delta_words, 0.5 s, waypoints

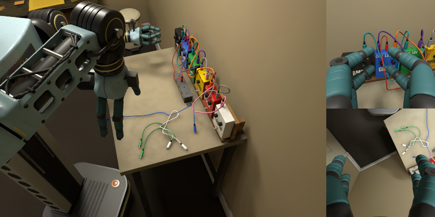R -116 443 353, 0 100 0, 23 0 97, 112, tips 19 -66 131, 19 66 131, -19 66 131, -19 -66 131. L -55 705 1025, 100 1 3, 3 -1 -100, 20, tips 19 18 131, 19 -18 131, -19 -18 131, -19 18 131. Base. Camera 888, -3 78 62, 100 4 0

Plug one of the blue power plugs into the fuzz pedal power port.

R left 1 near 7 tipaway 0 L left 1 up 4 near 6 tipaway 0 open 1t500500500i500500500m500500500r500500500 B503402500
